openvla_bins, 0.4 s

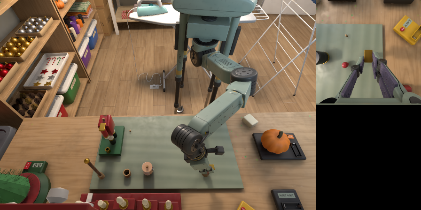R 188 237 687, 43 57 71, 0 78 -62, 21. Camera 1651, -4 -62 -78

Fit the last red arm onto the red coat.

128 123 122 128 128 128 20
